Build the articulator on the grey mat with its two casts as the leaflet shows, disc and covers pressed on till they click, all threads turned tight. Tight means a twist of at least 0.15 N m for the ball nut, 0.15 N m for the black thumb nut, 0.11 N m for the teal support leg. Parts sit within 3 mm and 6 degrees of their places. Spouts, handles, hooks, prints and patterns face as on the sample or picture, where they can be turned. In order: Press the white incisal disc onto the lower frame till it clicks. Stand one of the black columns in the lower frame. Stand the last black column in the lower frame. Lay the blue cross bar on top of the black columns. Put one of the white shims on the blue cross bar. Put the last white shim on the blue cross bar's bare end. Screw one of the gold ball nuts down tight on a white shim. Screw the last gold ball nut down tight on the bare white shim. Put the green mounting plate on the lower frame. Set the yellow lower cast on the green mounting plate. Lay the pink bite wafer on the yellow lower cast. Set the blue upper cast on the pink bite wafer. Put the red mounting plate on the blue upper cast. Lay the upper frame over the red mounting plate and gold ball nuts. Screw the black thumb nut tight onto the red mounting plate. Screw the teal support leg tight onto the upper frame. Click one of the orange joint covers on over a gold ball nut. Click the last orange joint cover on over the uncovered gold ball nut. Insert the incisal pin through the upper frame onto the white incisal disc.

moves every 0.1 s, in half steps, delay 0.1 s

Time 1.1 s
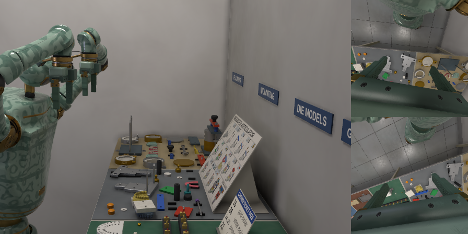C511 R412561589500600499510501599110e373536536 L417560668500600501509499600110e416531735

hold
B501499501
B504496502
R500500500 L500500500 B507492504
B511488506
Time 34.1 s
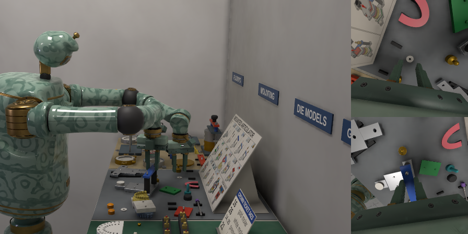C511 R486627626501600499597499478023e470563556 L513637661501600500406501467033e457569706

hold
hold
R500490498 L500508498
R500470498500502500500 L500522494
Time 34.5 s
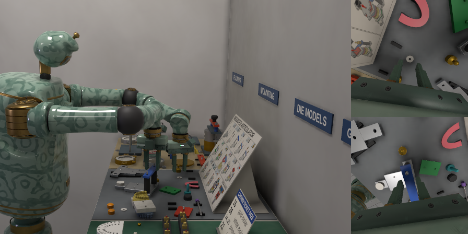C511 R485626626501600499597499477032e470563556 L513637661501600500406501467033e457569706

R491460482500512500500 L500530494
R478466449500528500500 L500526496500502500500
R467480421500538500500 L500516498
R461490405500540500500
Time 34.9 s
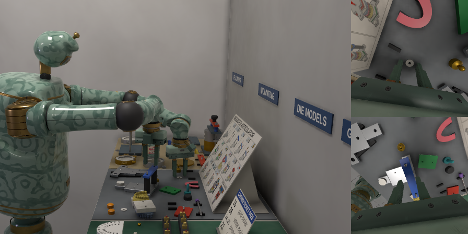C511 R483620621501600499594498467032e469560550 L513643660501600500405501468033e457572704

R459496399500538502500e479512399 L498500500500500500482
R457498399500538502500e471514399
R457498399500540502500e463512401
R459498399498540502500
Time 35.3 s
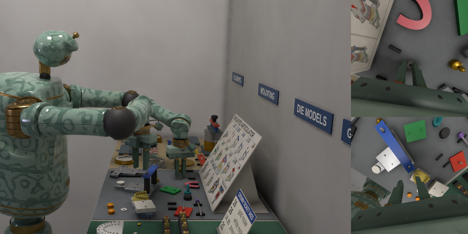C511 R475618600501600500581499441032e465561528 L513643659501600500405501468016e457573704

R459506403498538502503
R461520409500536500500
R470546431500528500500
R487578466
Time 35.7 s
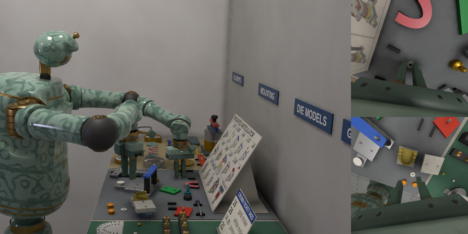C511 R466620579501600500560499420035e454564508 L513643660501600500405501468015e457573704

R496584492498504502500
R500566500
R500538500
R498514500
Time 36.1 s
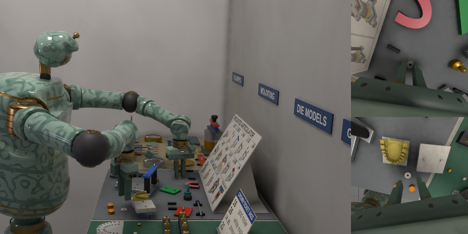C511 R465636575500600500555499417035e451573504 L513643660501600500405501468015e457573704

R498502500
hold
hold
L500500500500500500519
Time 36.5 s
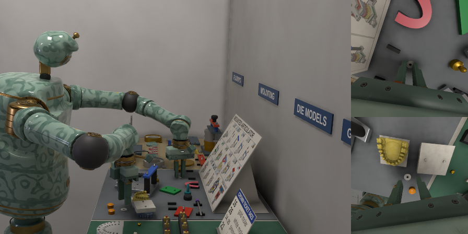C511 R464638575501600500555499417035e451574504 L513643660501600500405501468015e457573704

hold
hold
hold
L498490500
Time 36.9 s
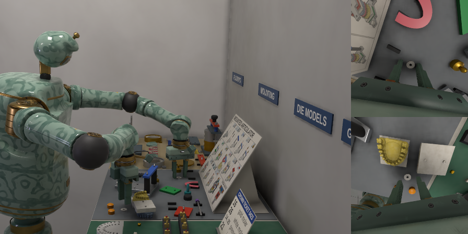C511 R464638575501600500555499417035e451574504 L513643660500600500405501468034e457573704

L500476500
L500468500
L500468500
L498474500
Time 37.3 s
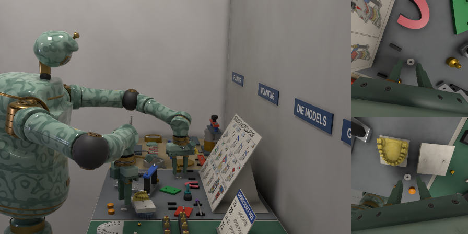C511 R464638575501600500555499417035e451574504 L513639660501600500405501468034e457570704

L498486500
L500494500
hold
hold
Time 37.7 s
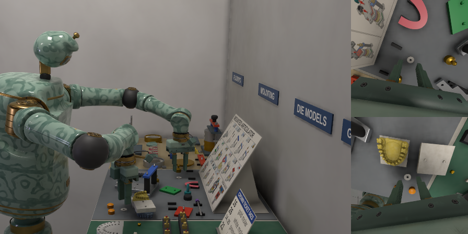C511 R464638575501600500555499417035e451574504 L513636660501600500405501468034e457568705

hold
L496510500
L494522498
L496526498
L498526500
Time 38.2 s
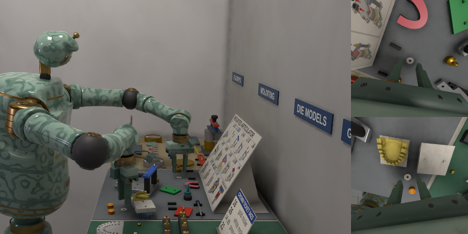C511 R464638575501600500555499417035e451574504 L513638659501600500405501468034e457570705

L498522500
L498514500
L498506500
hold
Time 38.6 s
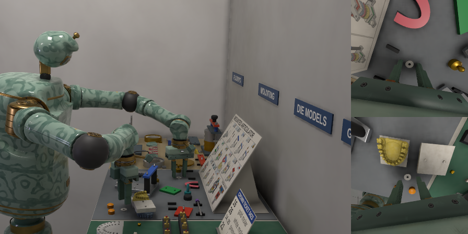C511 R464638575501600500555499417035e451574504 L512643659500600500405501468034e457572704

hold
L500498500500498500481
hold
L498500500500500500500
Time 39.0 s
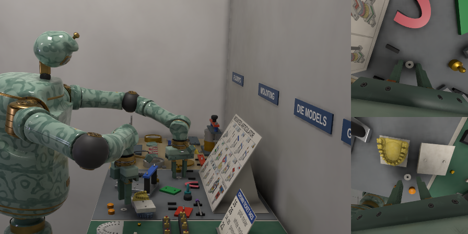C511 R464638575501600500555499417035e451574504 L512643659501600500406501467018e457573704

hold
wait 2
L500500500500500500520
hold
hold
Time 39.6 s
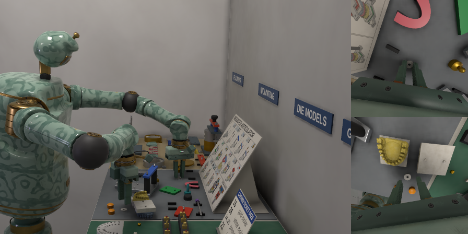C511 R464638575501600500555499417035e451574504 L512643659501600500405501467030e457573704

hold
L498490500
L498476500
L500466500
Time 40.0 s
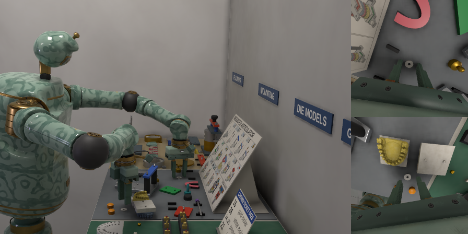C511 R464638575501600500555499417035e451574504 L512642659501600500405501468035e457572704

L500466500
L498476500
L498486500
hold
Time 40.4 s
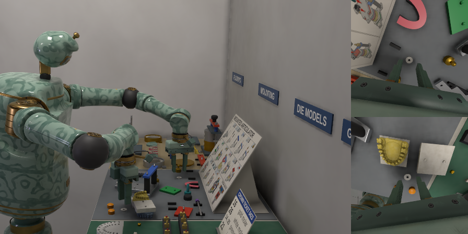C511 R464638575501600500555499417035e451574504 L512636659501600500405501468035e457569705

hold
hold
L500510500500502500500
L500520502
L500526502500502500500
